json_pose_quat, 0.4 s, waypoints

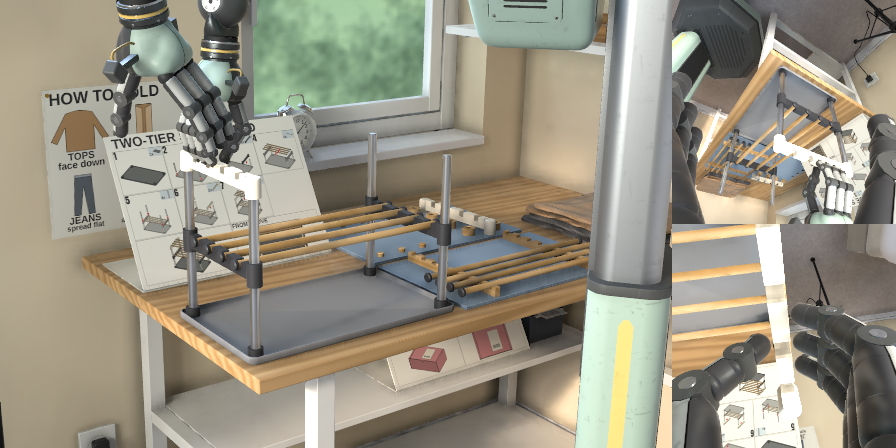R 527 77 308, 5 10 -99, 63 77 11, 16, tips 0 -19 144, 23 14 146, 0 15 146, -23 15 146. L 461 363 404, -4 -26 -96, 99 -14 0, 126, tips 0 76 145, 23 -74 147, 0 -74 147, -23 -74 147. Base. Camera -114 1518 666, 28 -92 -29, -96 -29 1
{"right": {"position": [0.527, 0.077, 0.308], "rotation": [0.008, 0.334, 0.941, 0.054], "gripper": 0.016, "thumb": [0.000, -0.019, 0.144], "index": [0.023, 0.014, 0.146], "middle": [0.000, 0.015, 0.146], "ring": [-0.023, 0.015, 0.146]}, "left": {"position": [0.461, 0.363, 0.404], "rotation": [0.086, 0.750, 0.648, -0.102], "gripper": 0.126, "thumb": [0.000, 0.076, 0.145], "index": [0.023, -0.074, 0.147], "middle": [0.000, -0.074, 0.147], "ring": [-0.023, -0.074, 0.147]}, "base": [0.000, 0.000, 0.000]}

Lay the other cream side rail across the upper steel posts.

{"right": {"position": [0.538, 0.029, 0.341], "rotation": [0.035, 0.341, 0.938, 0.054], "gripper": 0.033, "thumb": [0.000, -0.027, 0.144], "index": [0.023, 0.023, 0.146], "middle": [0.000, 0.025, 0.146], "ring": [-0.023, 0.024, 0.146]}, "left": {"position": [0.460, 0.363, 0.404], "rotation": [0.086, 0.750, 0.648, -0.101]}}
